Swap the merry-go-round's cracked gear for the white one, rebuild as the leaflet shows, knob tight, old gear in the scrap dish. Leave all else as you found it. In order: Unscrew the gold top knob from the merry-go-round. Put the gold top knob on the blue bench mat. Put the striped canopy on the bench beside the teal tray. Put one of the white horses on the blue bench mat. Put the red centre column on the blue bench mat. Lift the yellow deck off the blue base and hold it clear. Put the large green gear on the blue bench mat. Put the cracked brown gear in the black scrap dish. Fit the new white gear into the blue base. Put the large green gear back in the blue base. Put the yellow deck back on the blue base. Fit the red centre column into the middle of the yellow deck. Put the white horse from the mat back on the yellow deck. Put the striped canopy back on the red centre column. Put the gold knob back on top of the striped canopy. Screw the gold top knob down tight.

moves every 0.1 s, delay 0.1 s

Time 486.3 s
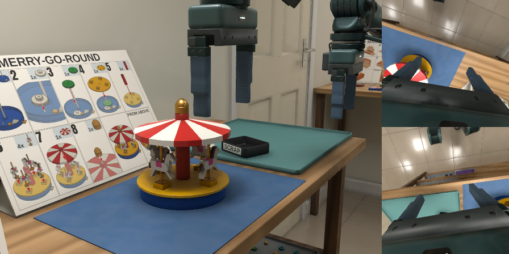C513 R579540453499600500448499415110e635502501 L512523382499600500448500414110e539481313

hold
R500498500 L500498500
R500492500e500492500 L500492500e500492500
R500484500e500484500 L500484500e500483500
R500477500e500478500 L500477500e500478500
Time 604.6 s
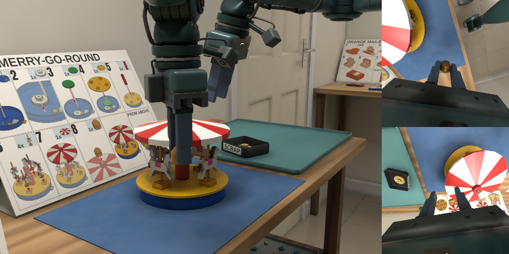C513 R514531448474596513457501410044e586481483 L496541389500600500533500405025e483467315

R520505518504491512500 L499476549500493500500
R515506514504491512500 L498484553500492500500
R513508512503493509500 L498489553500493501500
R514511512502496505500 L499490552501494501500
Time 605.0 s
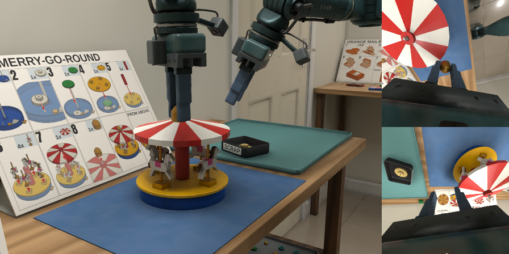C513 R522533455456589514470500405044e605484491 L496531409501600499542499409025e484461333

R516520512501498503500 L499491548501495501500
R517533512 L499493540501495500500e513498536
R513539510 L499494529e511498526
R507537506 L498495519501498501500
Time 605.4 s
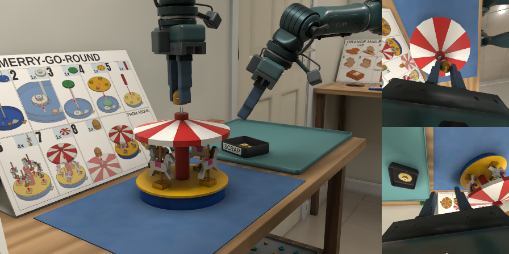C513 R529544460452587514472500404044e617489493 L496528428501600499549499413025e489461352

R503528502 L499498510500490501500
R501519500 L500500504500474501500
R500510500 L500500500500463500500
L500500499500459500500
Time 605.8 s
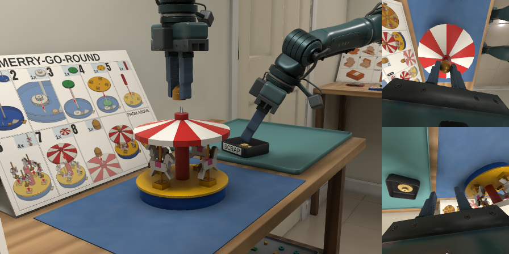C513 R530554461452587514472500404044e619494493 L496527432500600500569500428025e491461357

L499500500500468500500e502494500
L500500500500484500500
hold
hold
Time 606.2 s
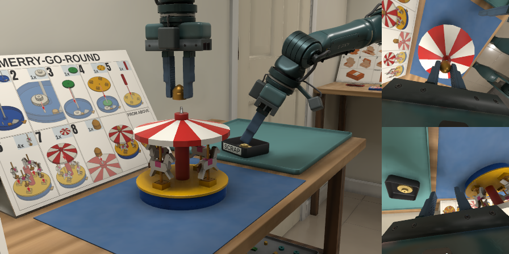C513 R530555461452587514472500404044e619495492 L496527432500600500590500457025e492459357

L499500500500500500500
hold
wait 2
L502502500
L503504499501500501500
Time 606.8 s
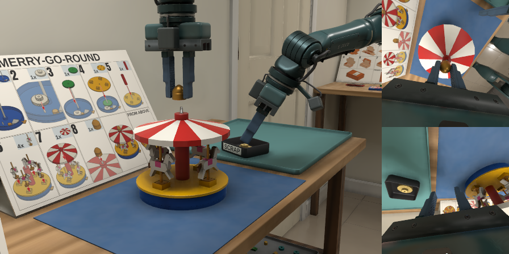C513 R530555461452587514472500404044e619495492 L496527432500600500590500457025e492459357

L502506499
L500508499
L500511500
L500512500
